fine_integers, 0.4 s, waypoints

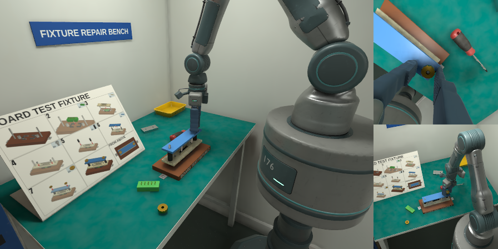R 303 -321 109, 1 0 -100, -47 -88 0, 41. Base. Camera 589 408 483, -29 -85 -43, -95 32 0
30273,-32068,10942,30448,-7631,127,4145,0,0,0

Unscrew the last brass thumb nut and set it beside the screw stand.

30350,-32056,10761,30519,-7535,81,4145,-7,-12,-5
